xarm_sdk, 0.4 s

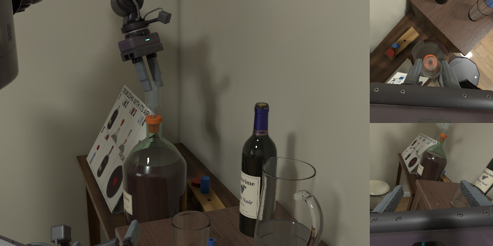R 364 -184 207, 7 100 -7, 91 -3 41, 110. L 414 213 396, 30 -16 -94, -48 -87 0, 37. Base. Camera 538 -971 697, -4 95 -32, 100 4 0
right.set_servo_cartesian([363.6, -184.0, 207.3, 99.7, -65.2, 167.4])
right.set_gripper_position(850)
left.set_servo_cartesian([413.8, 212.8, 395.6, 180.0, -19.7, -29.0])
left.set_gripper_position(282)
base.move(0.0, 0.0, 0.0)

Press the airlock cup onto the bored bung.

right.set_servo_cartesian([364.0, -184.2, 207.2, 99.7, -65.1, 167.4])
left.set_servo_cartesian([414.4, 212.9, 371.2, 180.0, -19.8, -28.9])
left.set_gripper_position(7)
base.move(-0.1, 0.0, 0.0)
